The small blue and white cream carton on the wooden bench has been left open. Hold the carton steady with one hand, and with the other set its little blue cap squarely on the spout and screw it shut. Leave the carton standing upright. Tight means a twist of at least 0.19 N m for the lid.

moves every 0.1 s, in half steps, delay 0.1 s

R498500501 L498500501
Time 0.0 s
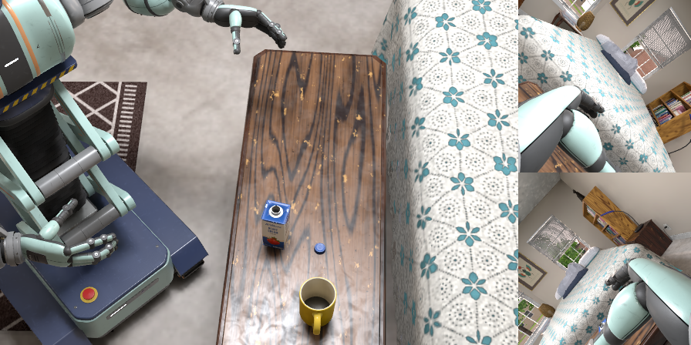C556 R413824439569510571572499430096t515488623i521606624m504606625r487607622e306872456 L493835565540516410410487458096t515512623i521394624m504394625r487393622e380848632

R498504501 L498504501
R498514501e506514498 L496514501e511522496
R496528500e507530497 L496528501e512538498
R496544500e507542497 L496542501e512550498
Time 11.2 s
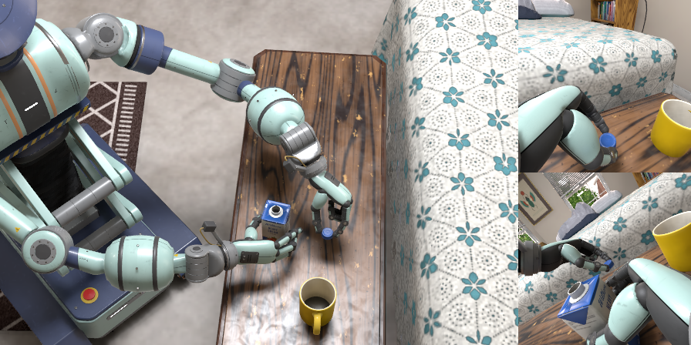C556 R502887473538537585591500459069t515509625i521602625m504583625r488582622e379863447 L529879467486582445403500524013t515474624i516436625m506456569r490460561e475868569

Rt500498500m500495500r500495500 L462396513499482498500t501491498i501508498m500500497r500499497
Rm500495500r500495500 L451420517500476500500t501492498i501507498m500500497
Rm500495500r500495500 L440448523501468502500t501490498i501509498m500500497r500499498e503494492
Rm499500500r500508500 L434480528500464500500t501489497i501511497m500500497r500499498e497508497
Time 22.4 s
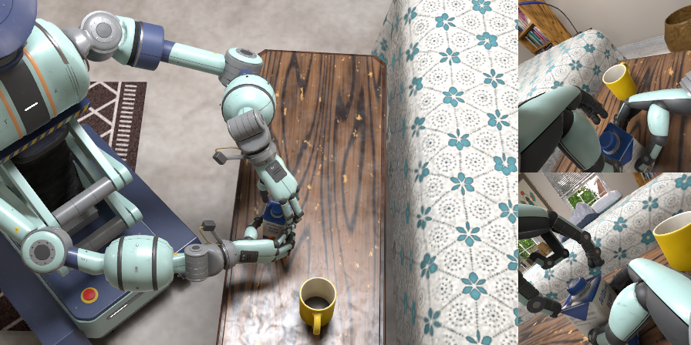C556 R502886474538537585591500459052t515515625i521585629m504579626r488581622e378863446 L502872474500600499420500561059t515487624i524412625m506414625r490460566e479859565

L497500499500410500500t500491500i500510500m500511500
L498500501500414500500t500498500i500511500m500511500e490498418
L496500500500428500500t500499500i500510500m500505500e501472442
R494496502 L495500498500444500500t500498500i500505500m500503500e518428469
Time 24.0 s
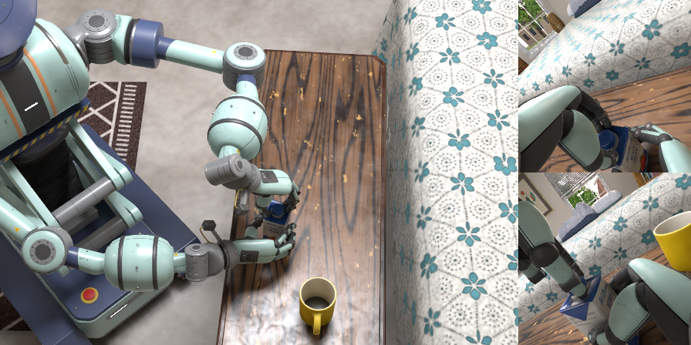C556 R502886474538537585591500459052t515515625i521585629m504579626r488581622e379863447 L502872474501600500407500462034t515478624i524429625m506429625r490460566e482833548

hold
hold
L499500503t500497500i500503500m500503500e498498490
L500500504t500495500i500505500m500505500e500488494
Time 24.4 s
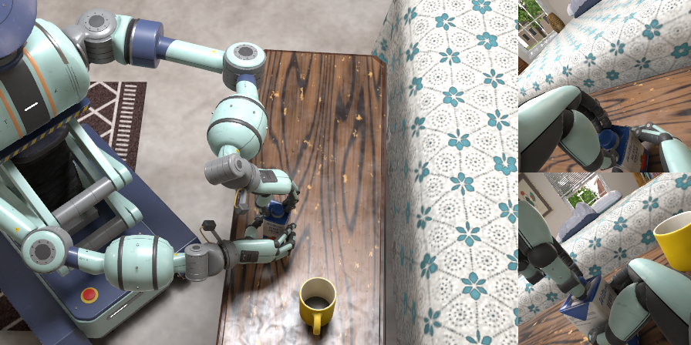C556 R502886474538537585591500459052t515515625i521585629m504579626r488581622e379863447 L502872474501600500407500462033t515477624i524430625m506429625r490460566e482833548

Re514492514 Lt500495500m500505500e500488496
Lt500496500i500505500m500505500
Lt500496500i500505500m500505500e498496490
L496502501500502500500t500501500i500502500m500503500e499490492
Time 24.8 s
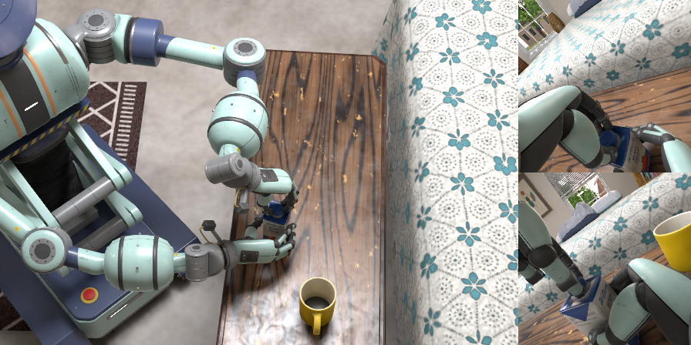C556 R502886474538537585591500459052t515515625i521585629m504579626r488581622e379861446 L502872474501600500407500463023t515473624i524435625m506434626r490460566e482830549

L496500501500516500500t501487496i499505498m500506497r500500498e503486507
L496500501500534500500t503473490i498511496m499511494r500500497
L498500501500552500500t504464484i497516494m499516492r500500497
R492496501500498500500 L498500501500568500500t503466486i498517494r500500497e507500553
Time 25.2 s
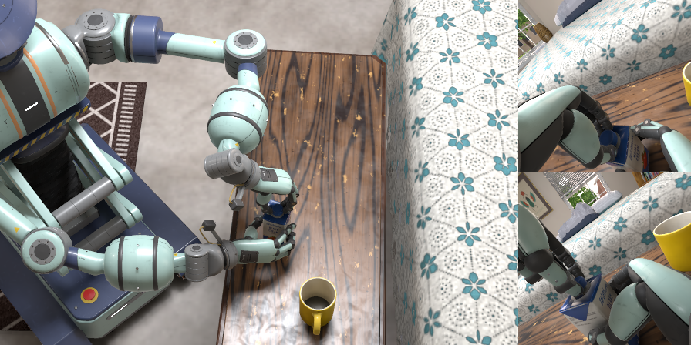C556 R502886474538537585591500459052t515515625i521585629m504579626r488581622e379862446 L502873474500600500402500478019t516470624i524436625m506437624r490460564e483827552

L496498501500580500500i498518494r500500497
R493496503 L496498501500588500500r500500497
L498498501499590498500r500500497
L498500501499592498500
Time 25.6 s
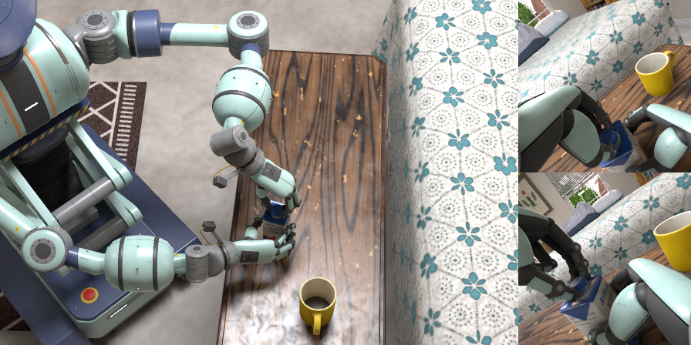C556 R502886474537537585592500460052t515515625i520585629m504579626r488581622e379862446 L502873475500600500410500544018t516469624i525436625m506437624r490460560e484827571

L496500501500590500500i496518493r500499497
L498498501500588500500
L498498501499582498500
L498498501499578498500r500499499
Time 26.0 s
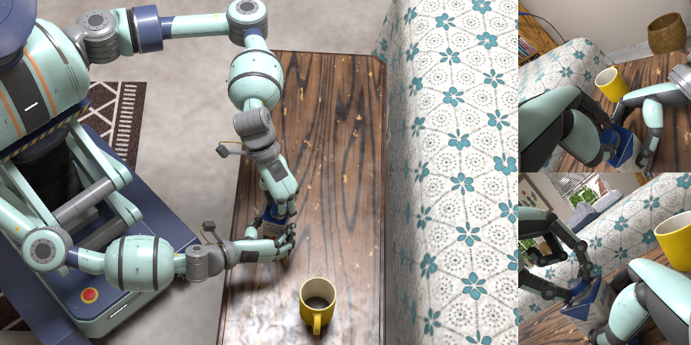C556 R502886474537537585592500460052t515515625i520585629m504579626r488581622e379862446 L502873475500600500447500585018t516469624i524436625m506437624r490459557e484829579

L496498500500566500500
L496498501500544500500
L496498501499528498500
L496498501499520498500t502468485r500499499
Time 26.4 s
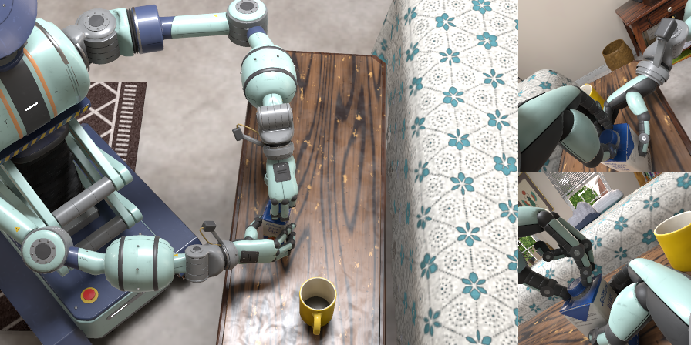C556 R502886474537537585592500460052t514515625i521585629m504579626r488581622e379862446 L502873475500600500487500599018t516469624i524436625m506437624r490458556e483830581

L496498500500512500500
R494498500
L496498500500502500500
L496498501
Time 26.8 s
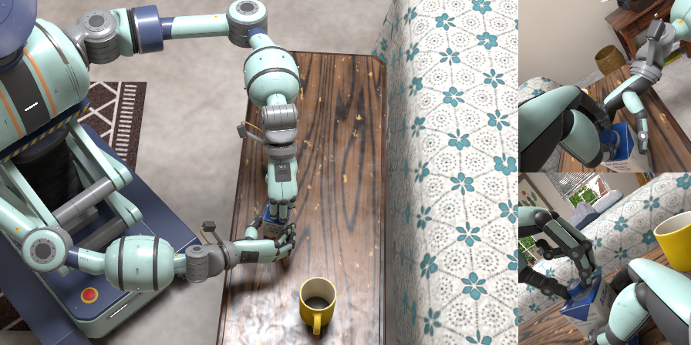C556 R502886474537537585592500460052t514515625i521585629m504579626r488581622e379862446 L502873475500600500493500600018t516469624i524436625m506437625r490457555e483831580

hold
hold
hold
Rt502522496i500502499r500501500
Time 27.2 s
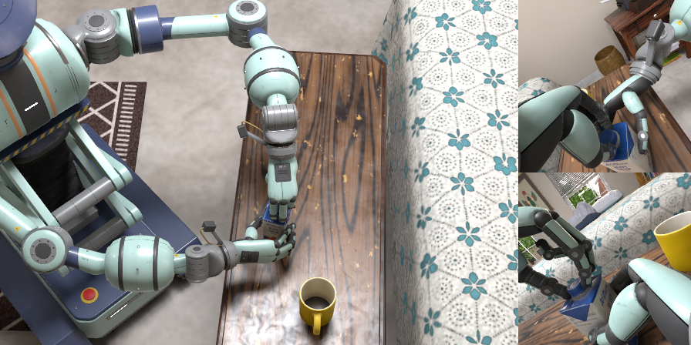C556 R502886474537537585592500460052t515515625i521585629m504579626r488581622e379862447 L502873475500600499493501600018t516469623i524436625m506437625r490457555e483831580

L496496501
hold
Rt501522496i500502499r500499500
Lt501468486
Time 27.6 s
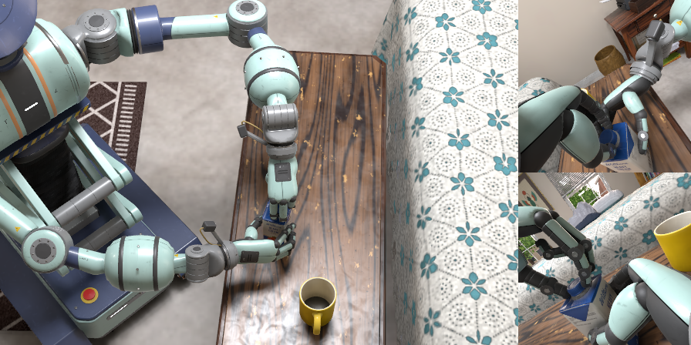C556 R502886474537537585592500460052t515515625i521585629m504579626r488581622e379862446 L502873475500600499493501600018t515469623i524436625m506437625r490457555e483831580

hold
Lt501476491i498515495m500512496
Lt501492498i499505499m500504499
Lt502500500i500499500m500500499
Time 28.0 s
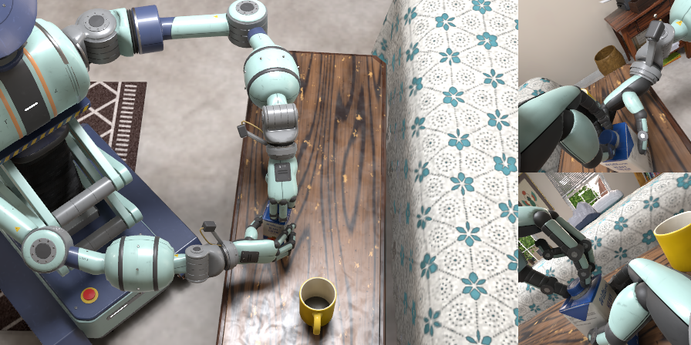C556 R502887474537537585592500460052t515515625i521585629m504578626r488581622e379862446 L502873475500600499493501600019t514470624i524436625m506436626r490457555e483831580

L496498501500498500500t502500500m500500499
L496498501500494500500t501500500i500499500m500500499
L496498501500474500500t501500500
L496498501500452500500t501502499i499497499m500498499
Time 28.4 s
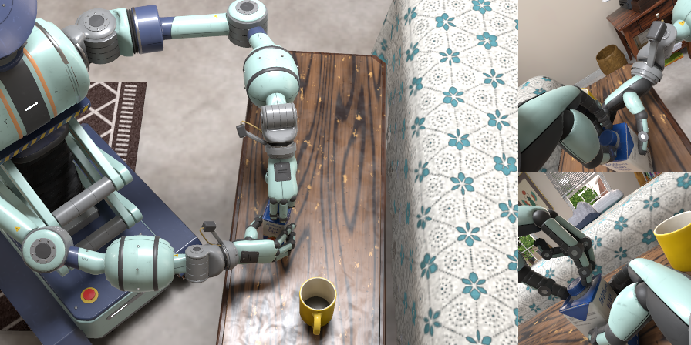C556 R502887474537537585592500460052t515515625i521585629m504579626r488581622e379862447 L502872475499600499485501599023t515472624i524433626m506433625r490457555e483830581

L496500501500434500500t501507499i499493499m500494499r500501503
L498500501500424500500t500506500i500495500m500494500r500501505
L497500499500416500500i500498501m500497501r500501505
L497500499500412500500m500500501r500501506
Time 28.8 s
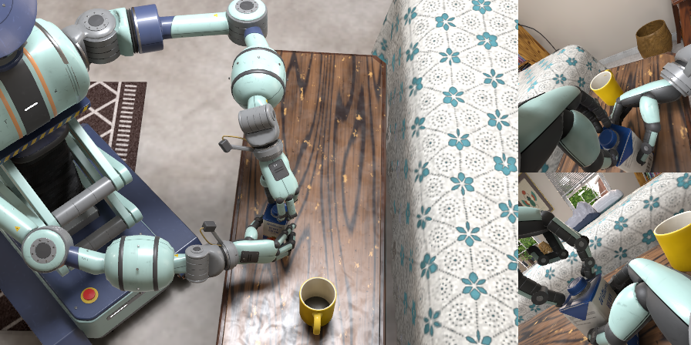C556 R502886474537537585592500460052t516515625i521585629m504578626r488581622e379862447 L502872475500600500437500578035t515478624i524428625m506427625r490458560e484830579

L497500499500408500500i500501500r500501505
L497500499500404500500r500501504e504496417
L497500499500406500500
L497500499500410500500
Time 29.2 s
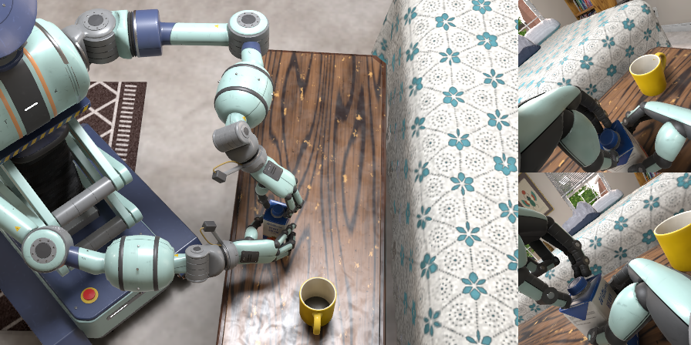C556 R502886474537537585592500460052t516515625i520585629m504578626r488580622e379862447 L502872475500600499402501522035t515478624i524429625m506428626r490460565e484828565

L496502500500420500500r500500501
Re514500518 L496502500501430502500e490494424
L496500500501454502500
Rt499522496i501502499r500501500 L496498501502480499500e494490474
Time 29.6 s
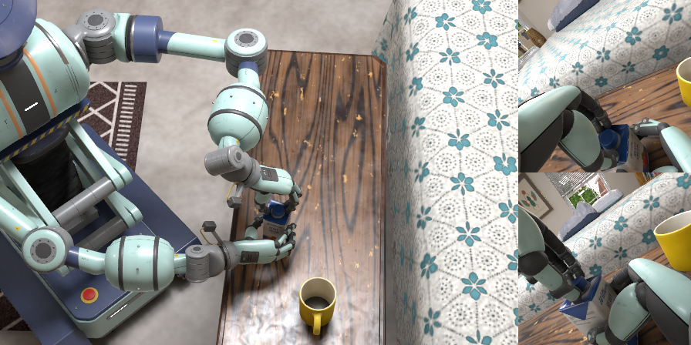C556 R502886474537537585592500460052t516515625i520585629m504578626r488580622e379862447 L502872474500600500404500473035t515478624i524429625m506428626r490460566e483827552

hold
L498500501
Rt499522496i500502499r500499500 Lt500501501i500501500m500501500
Lt500497501i500504500m500505500
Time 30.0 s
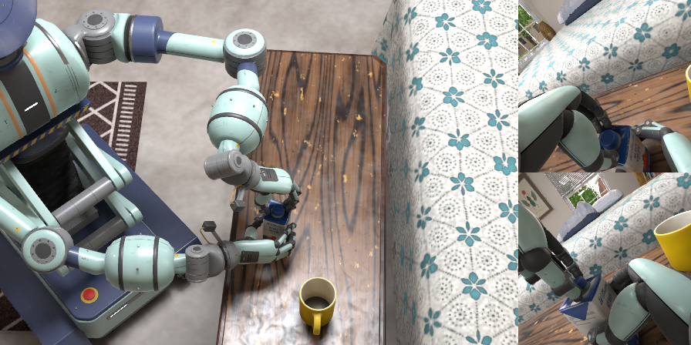C556 R502887474537537585592500460052t516515625i521585629m504578626r488581622e379862447 L502872475501600500404501471035t515478624i524429625m506429626r490460566e483826551

L498500501t500496500i500505500m500505500e499498496
Lt500494500i500505500m500506500e498490494
Ri501502499r500501500e514504525 Lt500495500i500505500m500506500
R493496503500498500500 L498500501t500495500i500505500m500506500
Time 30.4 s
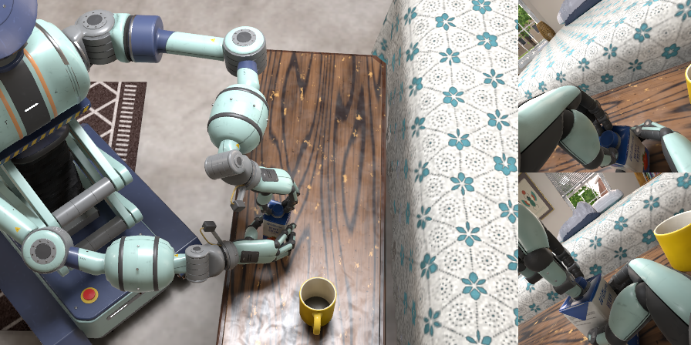C556 R502886473537537585592500460052t515515625i521585629m504578626r488581622e379863447 L502872475501600500404501471023t515473625i524435626m506436626r490460566e483824552

R493496503 Lt499500500i500501500m500506500
Ri500502499r500499500 L496502501500512500500t501489497i499505498m500504497r500500499
L496500501500528500500t502475492i498511496m500509495r500500497
L498500501500546500500t503472490i498513496m500511494
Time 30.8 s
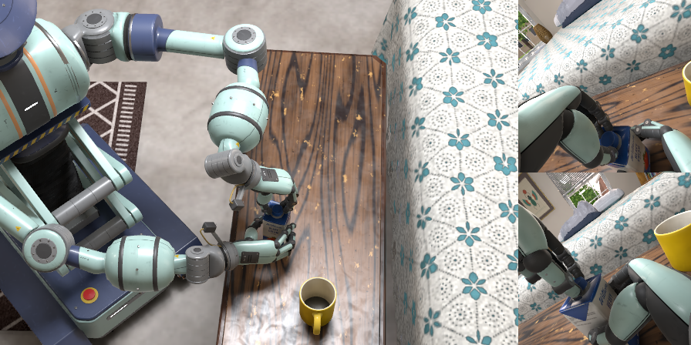C556 R502886473536537586592500461052t515515625i521585629m504579626r488581622e379862448 L502873475500600500402500480020t516472624i524436625m506438625r490460565e483823554

L498498501500564500500t502473490r500500497
L496498501500578500500i498514495m499512495r500500497
Ri500502499r500501500 L496498501499586498500t502473490i498515495r500500497
L498498501499574498500t502471489i498517494m500514494r500500497
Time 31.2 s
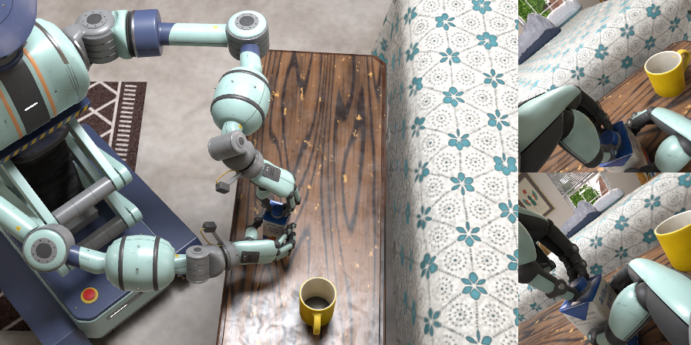C556 R502886474536537586592500461052t515515625i521585629m504578626r488581622e379862448 L502873475500600500403500525018t516470624i524436625m505438625r490459561e484824564

Re513504523 L498498501498554501500t503468486i497518493m500515493r500499497
Ri501502499r500499500 L496498500498540501500t502466485i496519493
L496498501500536500500r500499498
L496498501500536500500t500466485i497520492r500499498
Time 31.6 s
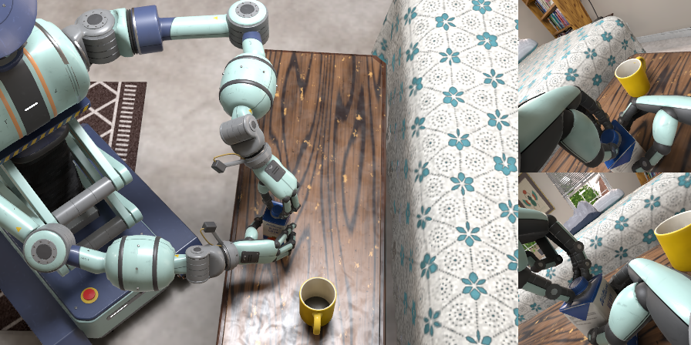C556 R502886474536537586592500461052t515515625i521585629m504578626r488581622e379864448 L502873475500600500422501563017t519470624i523435626m505440624r490458558e484826576

L498498501500536500500t498467485i498521492
Rt499522496i500502499r500501500 L496498501500528500500r500499499
L496498500500520500500
L496498500500514500500
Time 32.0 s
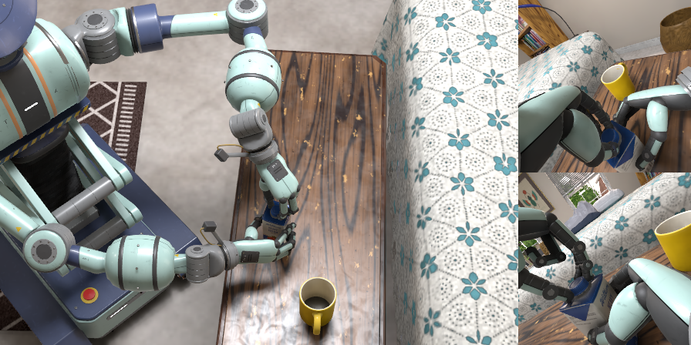C556 R502886474536537586592500461052t516515625i521584629m504578626r488581622e379864448 L502873475500600500436500577016t520469624i525435626m505441624r490457556e484826579

L496498501500512500500t495467485
Ri500503499r500499500 L496498501500512500500
R492496501500498500500 L496498501500514500500
L496498500500514500500
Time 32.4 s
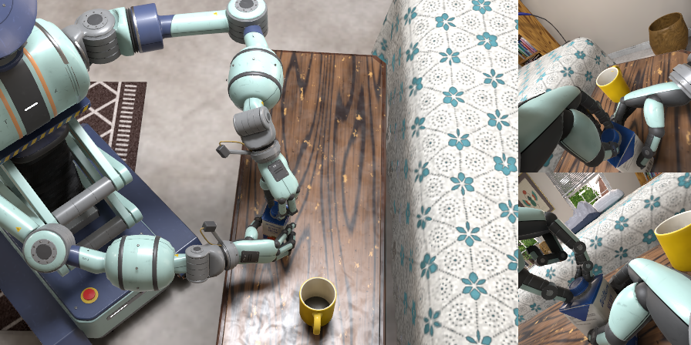C556 R502886474536537586592500461052t515514625i521584629m504578625r488581622e379864448 L502873475500600500443500582016t520469624i525435626m505441624r490457556e484827580

R493496503500500500500 L496500501500496500500t494467485
Ri501503499r500501500 L496500501
hold
R492496501500500500500 Lt494467485
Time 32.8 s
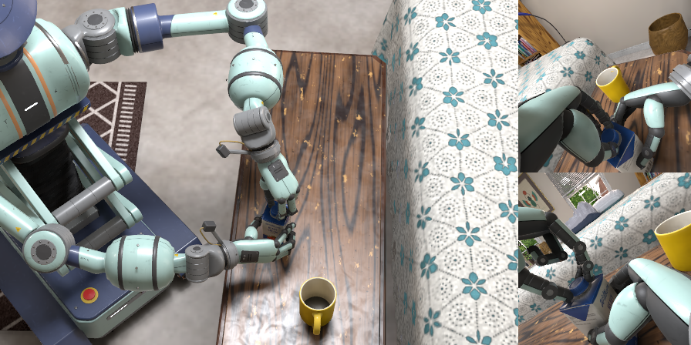C556 R502886474537537585592500461052t516514625i521584629m504578625r488581622e379864448 L502873475500600500441500581016t519469624i525435626m505441624r490457556e484827580

hold
Ri500503499r500499500 L496500501500506500500
L498500501500516500500t493468485m501512494
L498500501499524498500
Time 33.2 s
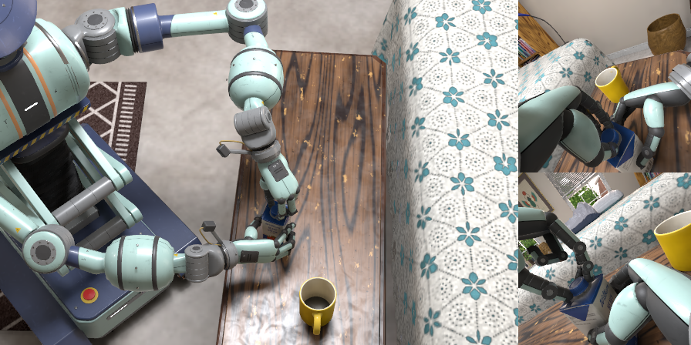C556 R502886474537537585592500460052t516514625i521584629m504578625r488581622e379864448 L502873475500600500445500583016t519469624i525435626m505441624r490457556e484827580

L496500501499530498500
Rt498523495i500502498m500484496r500498499 L496500500500528500500
Lt500468486i495524490m500512495
Rt501525496i500498499m500486497r500499500 L494498500500506500500t513478491i496519493m499510496
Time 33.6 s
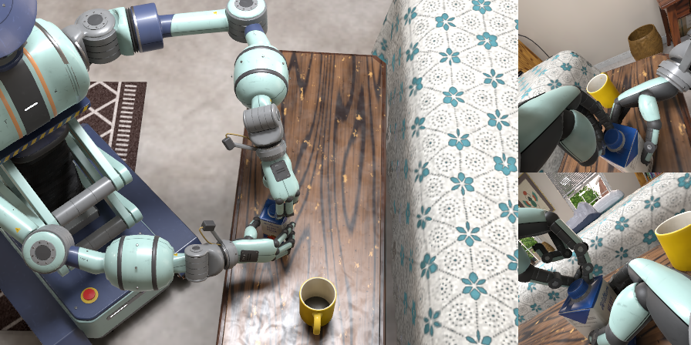C556 R502886474537537586592500461054t512513624i521585628m504577625r488579621e379864448 L502873475500600499459501591000t505454618i523444623m507445622r490457556e483828581

Rt504526496r500501500 Li498514495m498512495
Lt511483492i499511496m498515493
Rt506528496 L496500501t509486493i498510496m499515493
Rr500498500 L499496496501496502500t506499500i499500499m500506496r500501503
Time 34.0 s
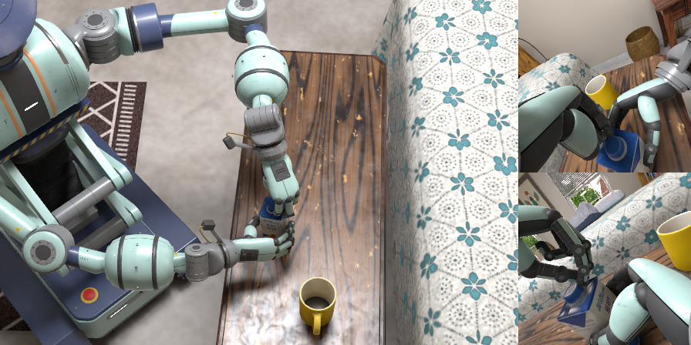C556 R502886475536537586592499461053t512512625i521583628m505577625r488580621e379864448 L502873474501600499460501592000t510448617i522449623m505443625r490457556e483828581

L499492492503490501500t505519506i501487502m501492500r500503506
L499486492502482499500t504530507i502479503m502485501r500501507
Rt505526495r500500501 L496484495500476500500t504533507m501486501r500501506
R496498495 L494486502500468500500t505532505r500500504
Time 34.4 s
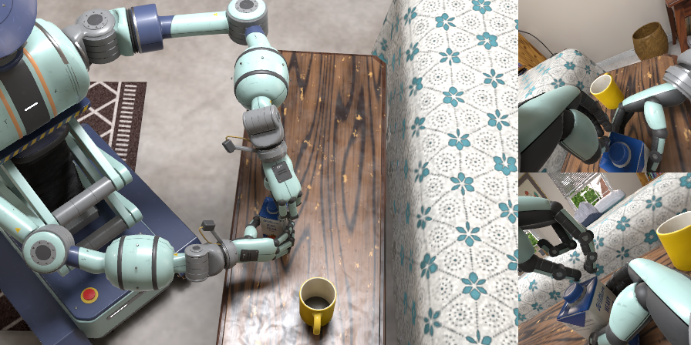C556 R502886475536537586592499461053t512512625i521583628m505577626r488580622e379864448 L503870473501600499450501587018t512462621i523430625m506430625r490459564e484826578

L492494507501462502500t505530503
Ri500498499m501481495r500495499 L494494507500460500500t501508501
Rt499522496 L494496507500464500500t499495500e502496478
L492498507500470500500t498491500e502496478
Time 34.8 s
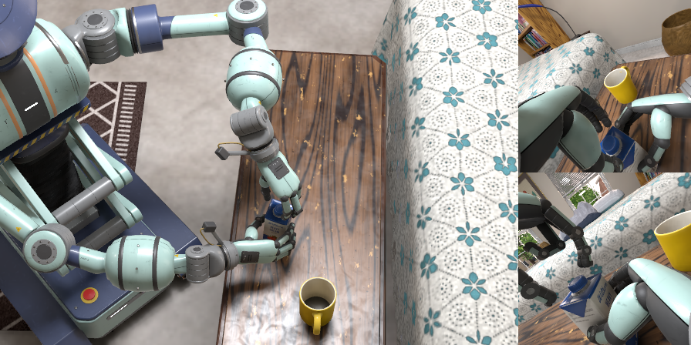C556 R502887474536537586592500461049t518517624i521582627m503579626r487579622e379864448 L502869474500600500429500570044t516486625i524428626m506427625r490459566e484825576

L495498508500476500500e502500482
Rt498523495i499500500m501480494
hold
Lt500499500
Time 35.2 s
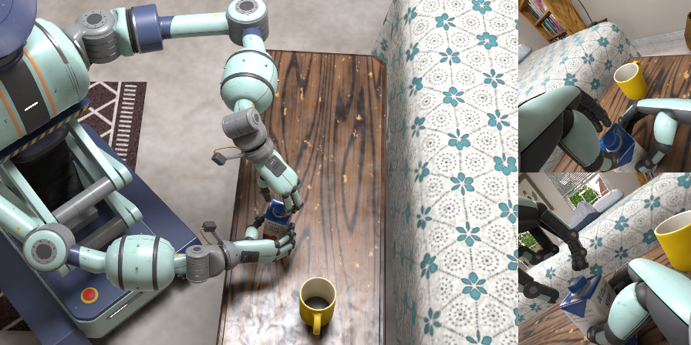C556 R502886474536537586592500461050t517516625i520582627m503579626r487578622e379864448 L502869475500600500422500562038t515480625i524428626m506427625r490459566e484825576

Rt497523495i501499500r501498500
hold
hold
L497500499
